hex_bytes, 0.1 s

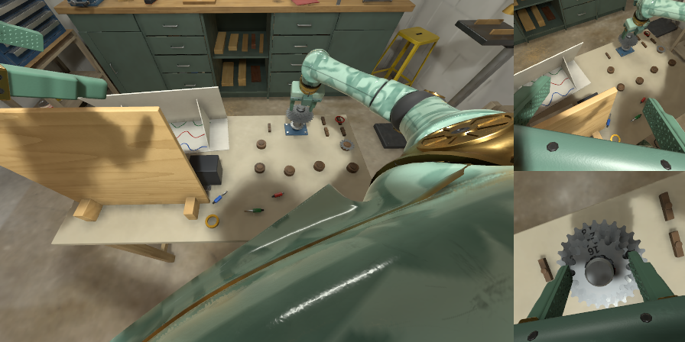R 178 497 609, 3 95 30, 100 0 -9, 66. L -227 114 218, 38 61 69, 80 15 -58, 110. Base. Camera 620, 0 85 53, 100 0 0

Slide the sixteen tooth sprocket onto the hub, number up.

800800800800800800499800800800800800800000800800800
